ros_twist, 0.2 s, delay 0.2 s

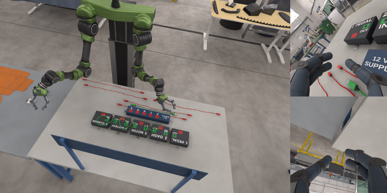R 710 -358 163, 68 11 -72, -43 86 -28, 27, tips 0 -23 146, 12 21 147, -12 21 146. L 426 571 112, 50 83 -26, 43 -49 -76, 26, tips 0 22 145, 12 -21 147, -12 -21 146. Base. Camera 1242 441 1203, -63 -7 -78, -22 97 8

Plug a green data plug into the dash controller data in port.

right_twist: {linear: {x: 0.000, y: 0.000, z: 0.000}, angular: {x: 0.00, y: 0.00, z: 0.00}}
right_gripper: {position: 0.027}
right_thumb: {thumb_x: 0.000, thumb_y: 0.000, thumb_z: 0.000}
right_index: {index_x: 0.000, index_y: 0.000, index_z: 0.000}
right_middle: {middle_x: 0.000, middle_y: 0.000, middle_z: 0.000}
left_twist: {linear: {x: -0.030, y: 0.020, z: -0.019}, angular: {x: -0.48, y: -0.29, z: 0.45}}
left_gripper: {position: 0.026}
left_thumb: {thumb_x: 0.000, thumb_y: 0.000, thumb_z: 0.000}
left_index: {index_x: 0.000, index_y: 0.000, index_z: 0.000}
left_middle: {middle_x: 0.000, middle_y: 0.000, middle_z: 0.000}
cmd_vel: {linear: {x: 0.000, y: 0.000}, angular: {z: 0.00}}
